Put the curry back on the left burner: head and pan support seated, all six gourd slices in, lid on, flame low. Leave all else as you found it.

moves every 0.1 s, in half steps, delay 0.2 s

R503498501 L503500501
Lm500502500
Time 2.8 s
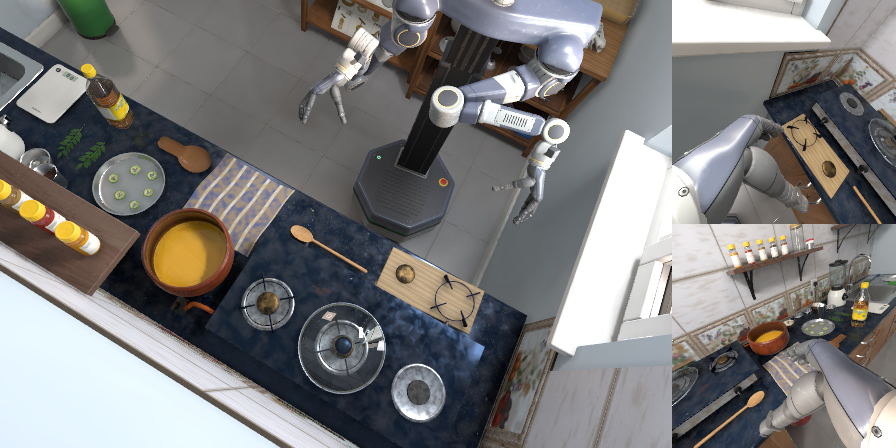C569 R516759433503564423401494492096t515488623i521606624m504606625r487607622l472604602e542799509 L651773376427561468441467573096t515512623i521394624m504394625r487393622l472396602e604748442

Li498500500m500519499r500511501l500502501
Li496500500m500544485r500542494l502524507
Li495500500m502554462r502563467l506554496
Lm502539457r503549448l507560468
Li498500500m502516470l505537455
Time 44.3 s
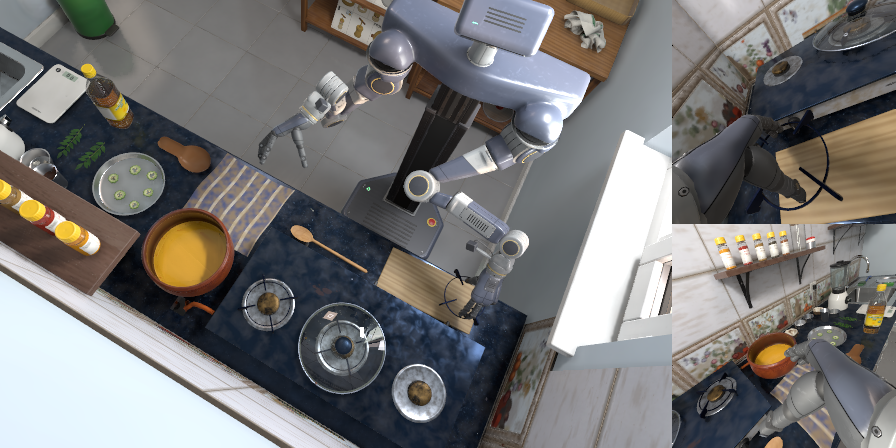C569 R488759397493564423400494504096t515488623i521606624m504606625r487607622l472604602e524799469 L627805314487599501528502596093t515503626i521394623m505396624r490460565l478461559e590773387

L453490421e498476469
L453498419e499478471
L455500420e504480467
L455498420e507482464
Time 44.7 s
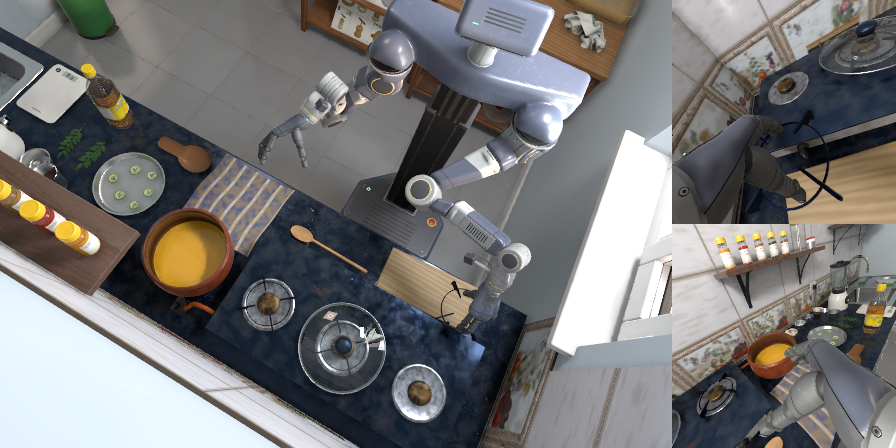C569 R488759397493564423400494504096t515488623i521606624m504606625r487607622l472604602e524799469 L617802297488599502528501596093t515503626i521394623m505396624r490460565l478461559e589768379

L453498419e509480461
L453498419e512478458
L453498419e515476455
L451498419e521476453
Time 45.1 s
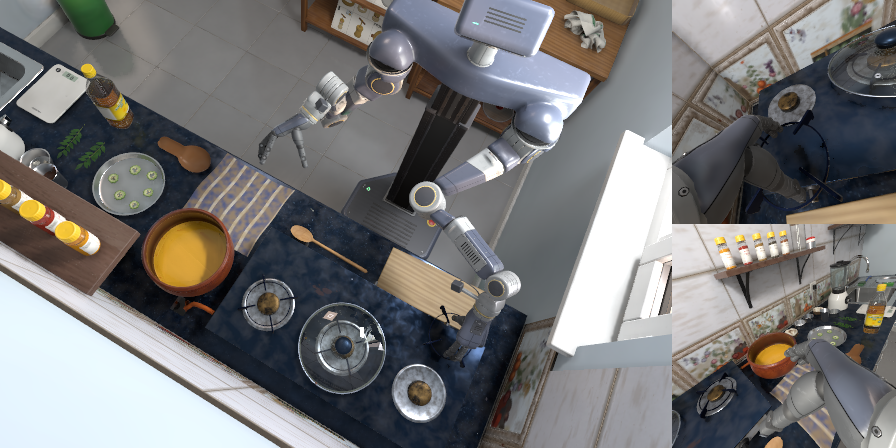C569 R488759397493564423400494504096t515488623i521606624m504606625r487607622l472604602e523799469 L607802279488599502528501596093t515503626i521394623m505396624r490460565l478461559e591763370

L451500419e526476450
L453500421e531474448
L456504424e539476445
L458510429
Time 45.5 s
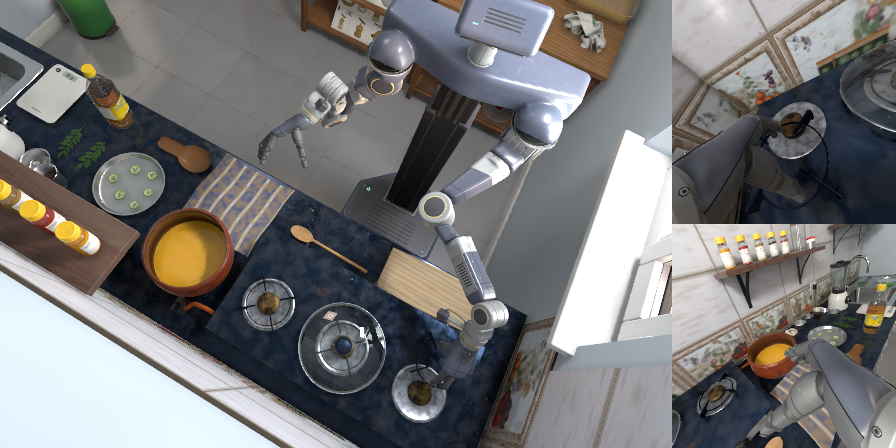C569 R488759397493564423400494504096t515488623i521606624m504606625r487607622l472604602e523799469 L596802261488599502528501596093t515503626i521394623m505396624r490460565l478461559e597757359

L465514444
L477516461
L487508481
hold
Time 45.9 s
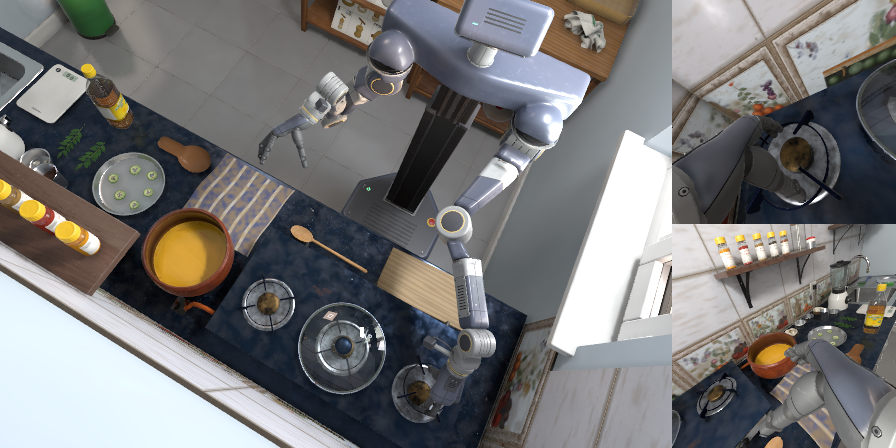C569 R488759397493564423400494504096t515488623i521606624m504606625r487607622l472604602e523799469 L589806248489599502528501596093t515503626i521394623m505396624r490460565l478461559e607754349

hold
hold
hold
hold
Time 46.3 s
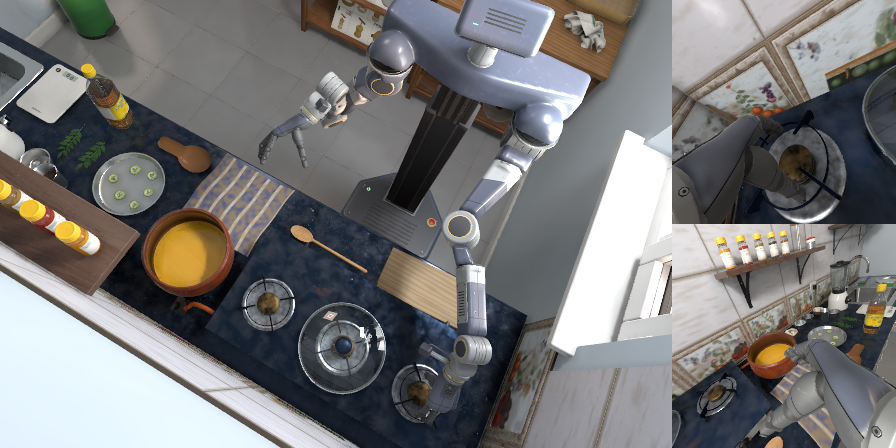C569 R488759397493564423400494504096t515488623i521606624m504606625r487607622l472604602e523799469 L588806247488599501528502596093t515503626i521394623m505396624r490460565l478461559e607754348

L502514506497500499500
L501530508497500497500
L498534507499500496500
L501528504
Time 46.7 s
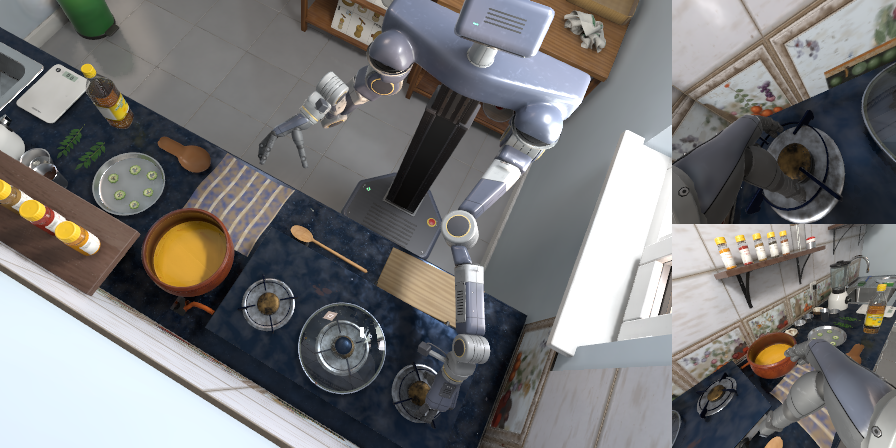C569 R488759397493564423400494504096t515488623i521606624m504606625r487607622l472604602e523799469 L588811248489599500528503596093t515503626i521394623m505396624r490460565l478461559e607756349

L503514503499500498500
L503502503
hold
hold
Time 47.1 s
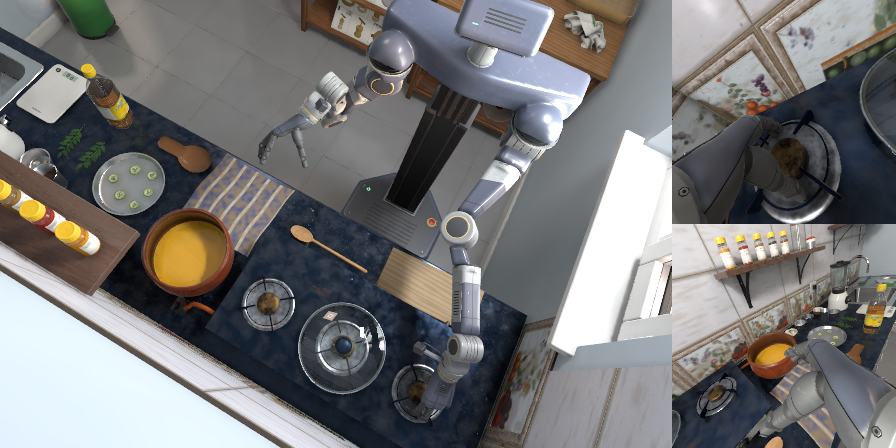C569 R488759397493564423400494504096t515488623i521606624m504606625r487607622l472604602e523799469 L588813248491600500528502596093t516503626i521394623m505396624r490460565l478461559e608757349

Lt499502499i503510503m501507502r500500501l501500501
Lt499501499
Li502508502m501506501
hold
hold
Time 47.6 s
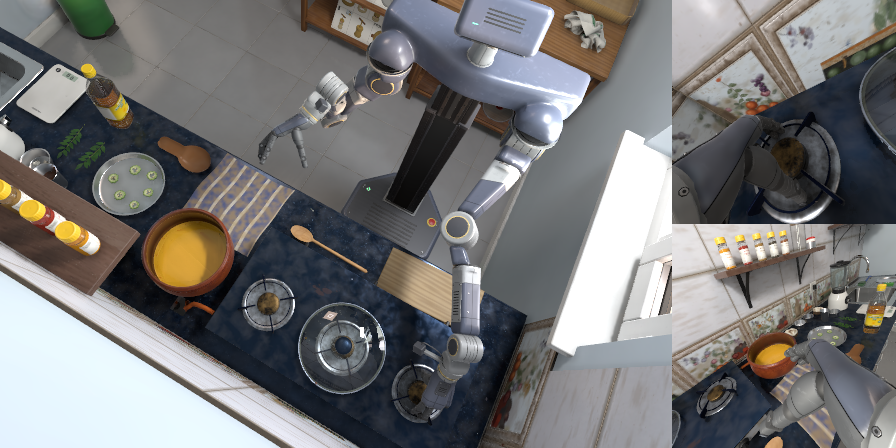C569 R488759397493564423400494504096t515488623i521606624m504606625r487607622l472604602e523799469 L588813248491600500528502596088t515505625i524403626m506402625r490460566l479461560e608757349

Lt500501500m500501500
Lt500484502i499509501m500509500r500500499l500500498
Lt501468501i499516501m500516499r500500497
Lt501465500i499516501m500517499l500500497
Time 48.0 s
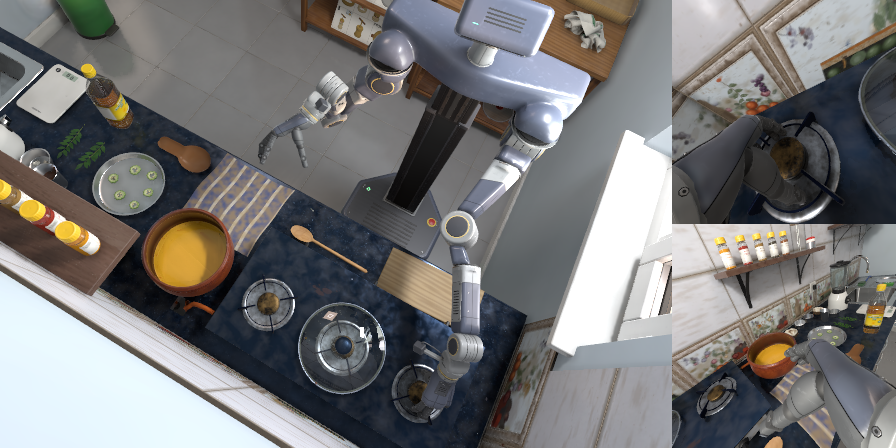C569 R488759397493564423400494504096t515488623i521606624m504606625r487607622l472604602e523799469 L588813248491600500528502596087t515505625i524403626m506403625r490460566l479461560e608758349

Lt500509498i501491499m500492501r500500502l500500501
R501500497 L502504499t500517497i501487499m500487501r500500502
R498504494504502499500 L502488499t500519496i501487498m500487500
R493510492506504498500 L501464502t500513497i500497499m500496499r499500501
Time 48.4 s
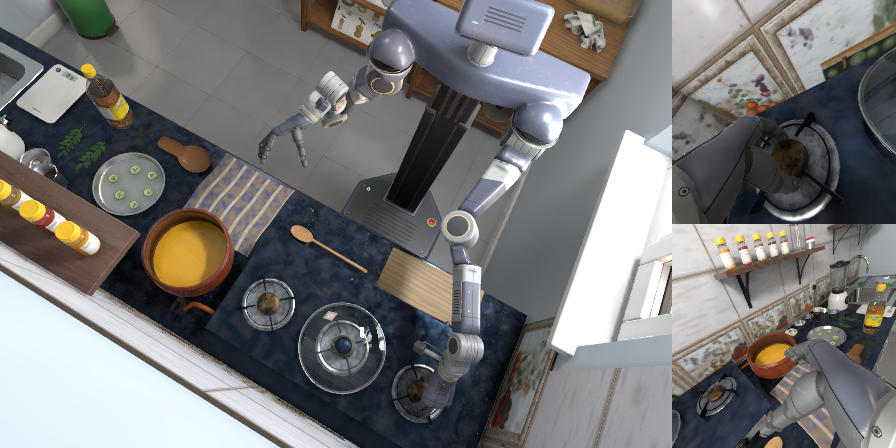C569 R488759397493564423400494504096t515488623i521606624m504606625r487607622l472604602e523799469 L588813248491600501528502596077t515498626i524405626m506406626r491460565l479461559e608757349

R487516487508506498500 L502436508t500502500i500501500m500501500
R482522483511508496500 L506422517499498503500t500496501r500500501e471472514
R478528478514510498500 L513432534501488508500i500501500e457480531
R477532474516510497500 L519450551502478512500
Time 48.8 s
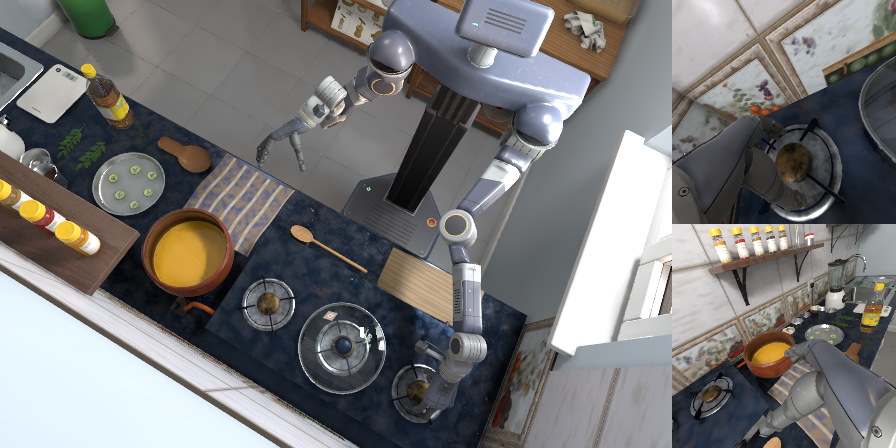C569 R486762395492568427400496507096t515488623i521606624m504606625r487607622l472604602e520797467 L588804249491600500528503596091t515508623i524402625m506402625r490460566l479461559e603754351

R474534471517510494500 L522464562502474514500
R474534471517512494500 L525468570501474516500
R474534471517512494500 L525468572504474518500
R474534471517510494500 L525468572504474518500e464498556
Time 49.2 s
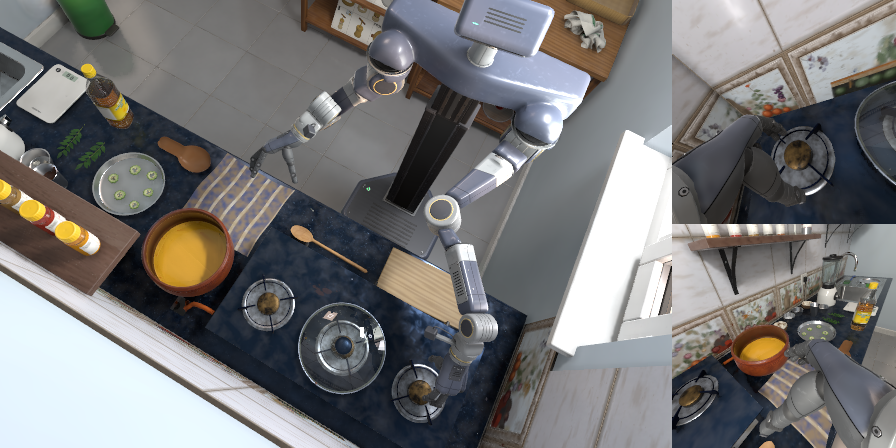C569 R479771388489578438401498516096t515488623i521606624m504606625r487607622l472604602e515795463 L592792262480598497510505599086t515504624i524403625m506403626r490460566l479461559e592755364

R474532471517510494500e471478476 L527470571503472516500e466494557
R476532472516512497500e473478475 L525470572503472516500e470494556
R479530475514510498500 L525470570503474516500e473492553
R481524479511508496500 L523472564502476514500
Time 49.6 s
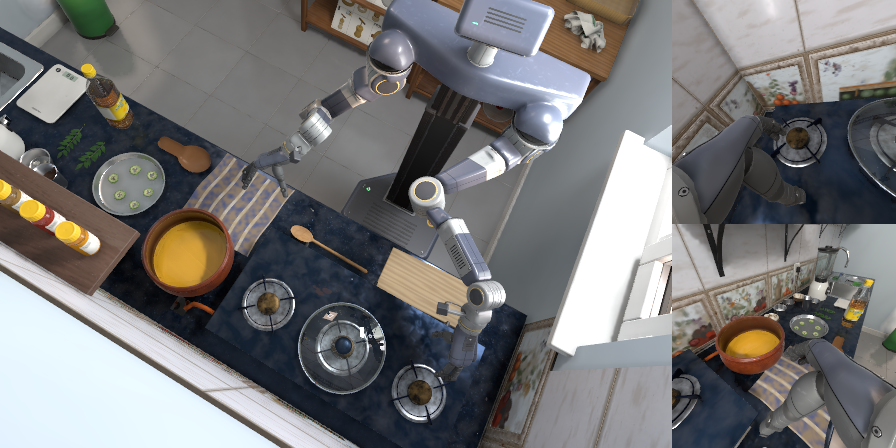C569 R473779382487586450403500524096t515488623i521606624m504606625r487607622l472604602e509790457 L597785277468594493489503599086t515504624i524403625m506403626r490460566l479461559e584754377

R486518483510506497500 L519478551502482512500
R492512488508504498500 L516484535502486508500
R498506492504502499500 L511490520501492504500
hold
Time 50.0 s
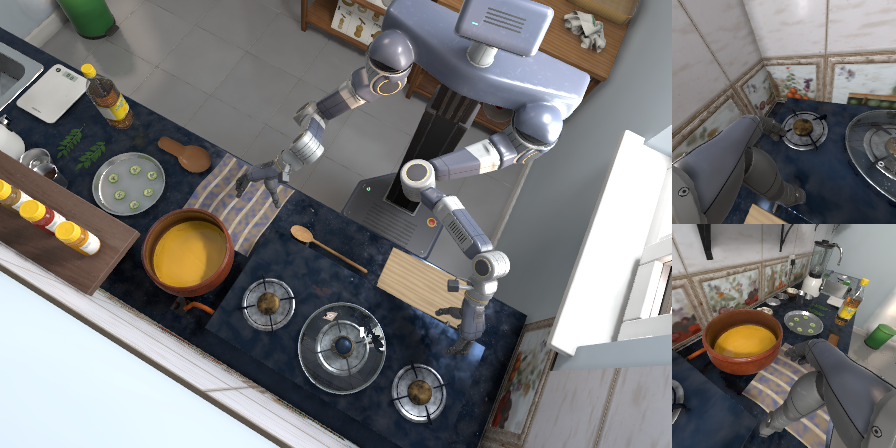C569 R469784378487589457404500528096t515488623i521606624m504606625r487607622l472604602e506788453 L600781288461592489475501597086t515504624i524403625m506403626r490460566l479461559e580753386

hold
hold
hold
hold
R505498503
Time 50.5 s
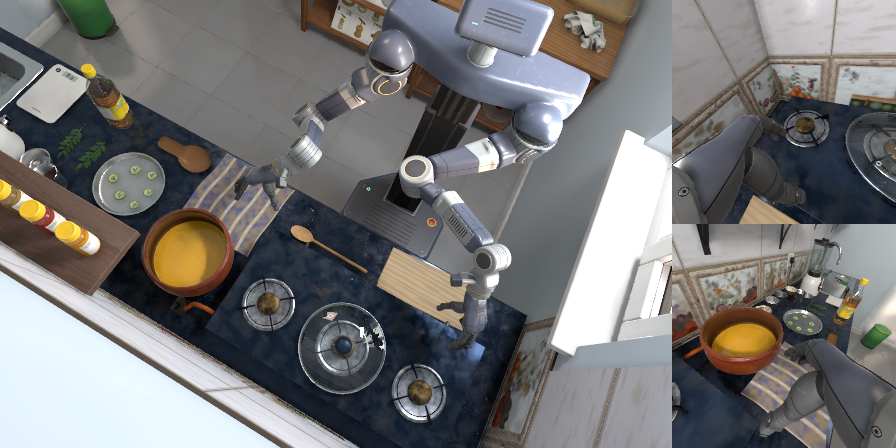C569 R468785378487590458404500529096t515488623i521606624m504606625r487607622l472604602e506787452 L600780289461591488473501596086t515504624i524403625m506403626r490460566l479461559e580753386

hold
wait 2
B500499500
B500494501
B499488502
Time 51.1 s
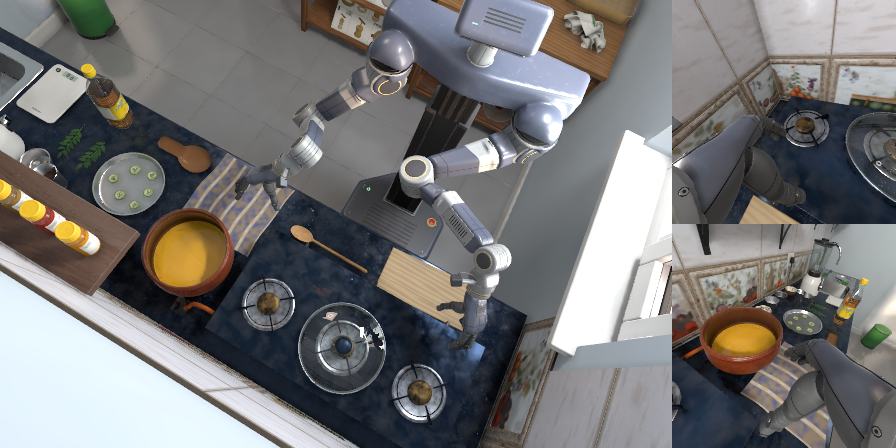C569 R469784378487590458404500529096t515488623i521606624m504606625r487607622l472604602e506788453 L600780289461591488473501596086t515504624i524403625m506403626r490460566l479461559e580753387

B499481502
L496498506500500500500 B499475503
B499469504
B498464504
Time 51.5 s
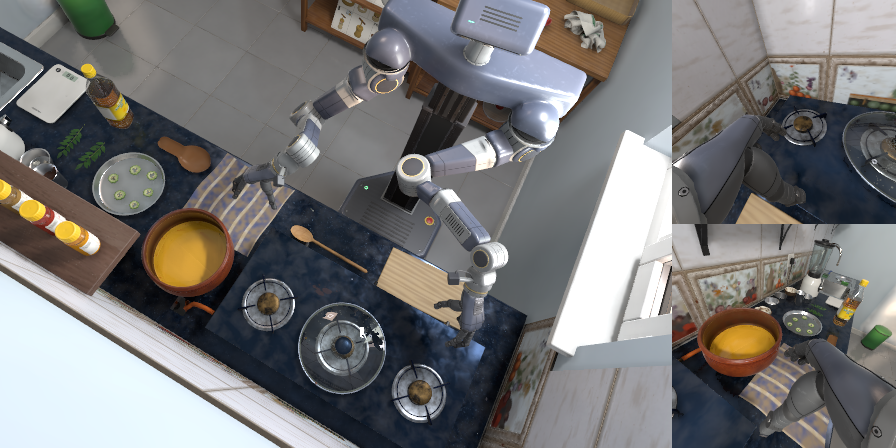C569 R463784380487590458404500528096t515488623i521606624m504606625r487607622l472604602e500788456 L595780293461591488472500596086t515504624i524403625m506403626r490460566l479461559e574753390

L501498502 B498459505
B498455506
B498450506
B497446506
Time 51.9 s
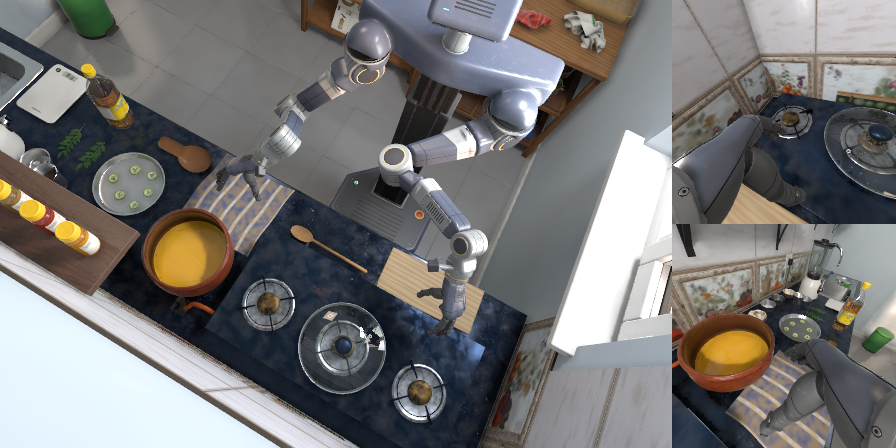C569 R449784387488590458404500527096t515488623i521606624m504606625r487607622l472604602e485788463 L583780302461591488471500596086t515504624i524403625m506403626r490460566l479461559e560753399

B497443507
B497440508
B497437508
B497436508
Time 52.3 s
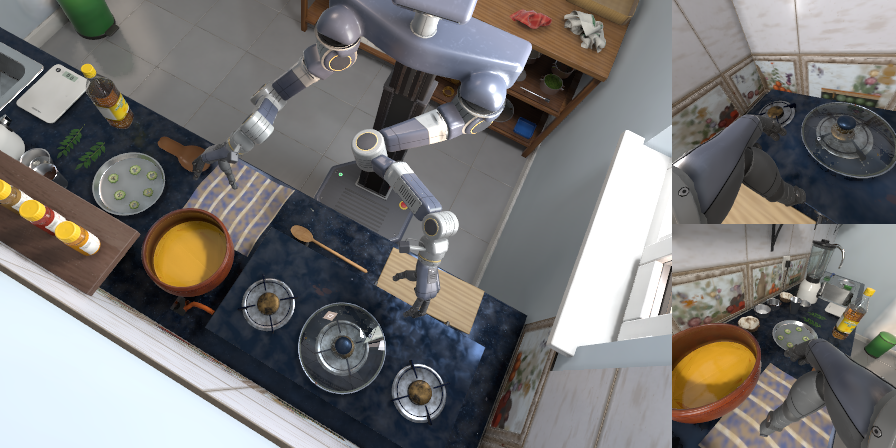C569 R432784396489590457403500525096t515488623i521606624m504606625r487607622l472604602e463788474 L567780313461591487469500595086t515504624i524403625m506403626r490460566l479461559e540753411

B498435508
R503498501 B498434508
B497434508
B497436508
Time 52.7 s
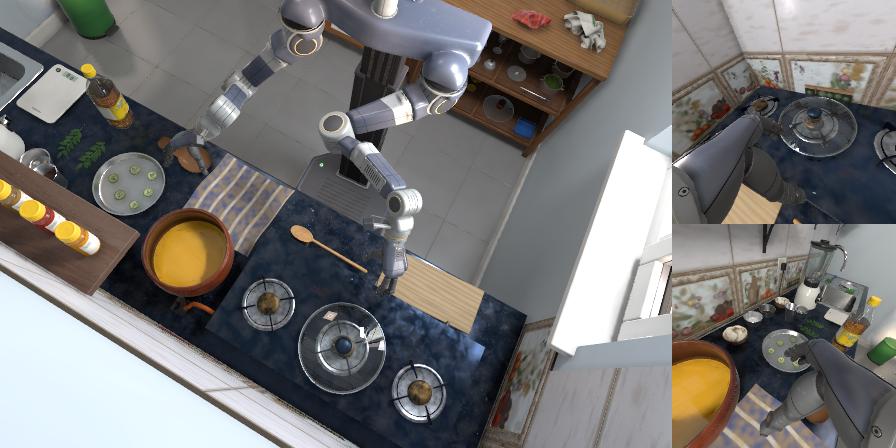C569 R405784408490590457403500522096t515488623i521606624m504606625r487607622l472604602e438788485 L543780328461591486466500594086t515504624i524403625m506403626r490460566l479461559e516753424

B497437508
B497438508
B497441508
B498444507
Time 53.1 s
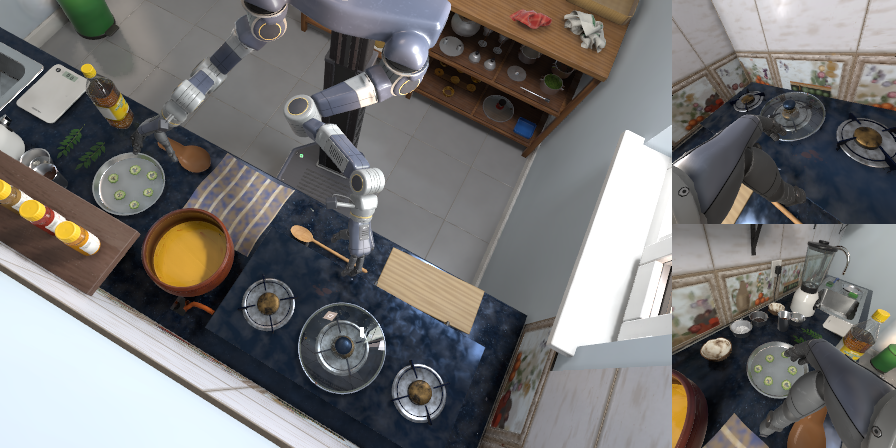C569 R385784416491590457402500520096t515488623i521606624m504606625r487607622l472604602e413788495 L524780340462591485464500593086t515504624i524403625m506403626r490460566l479461559e493753436

B498448506
B498452506
B498457506
B498461505
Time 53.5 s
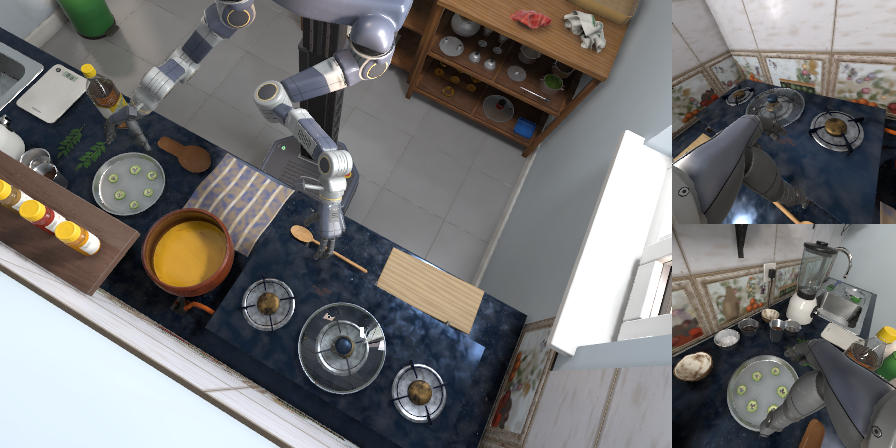C569 R363785425492590457402500518096t515488623i521606624m504606625r487607622l472604602e392788503 L504780351462591484462500593086t515504624i524403625m506403626r490460566l479461559e473753446

B498467504
B499472503
B499478503
B499484502
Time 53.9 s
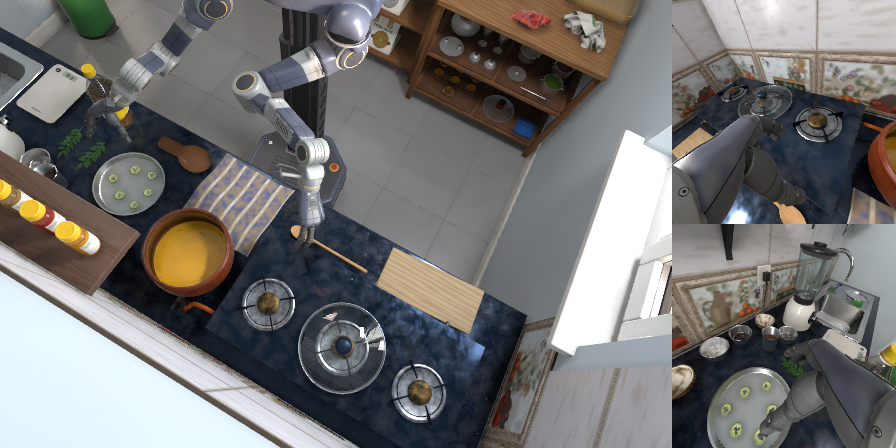C569 R352785429493590457401500517096t515488623i521606624m504606625r487607622l472604602e378788508 L493780358463591484461500592086t515504624i524403625m506403626r490460566l479461559e460753452

B499491501
hold
hold
hold
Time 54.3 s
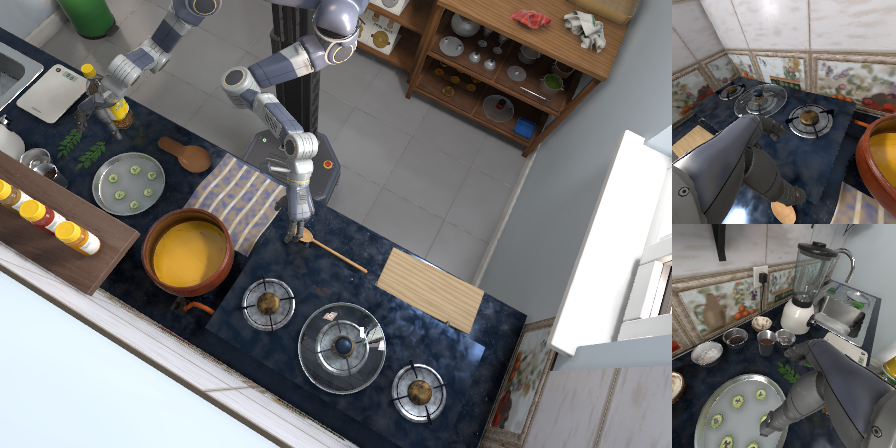C569 R347785431493590457401500516096t515488623i521606624m504606625r487607622l472604602e374788510 L489780360463591484461500592086t515504624i524403625m506403626r490460566l479461559e456753454

hold
hold
hold
hold
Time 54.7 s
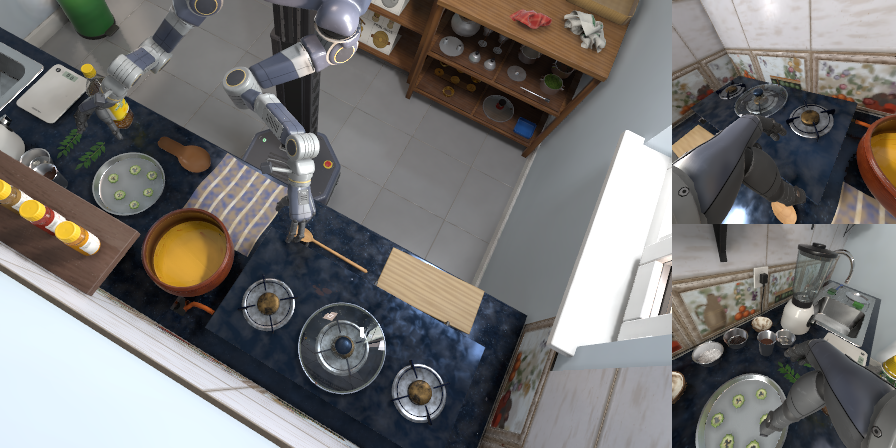C569 R347784431493590457401500516096t515488623i521606624m504606625r487607622l472604602e374788510 L489780360462591484461500592086t515504624i524403625m506403626r490460566l479461559e456753454

hold
hold
Rm500498500
Ri498500500m500481499r500489501l500498501
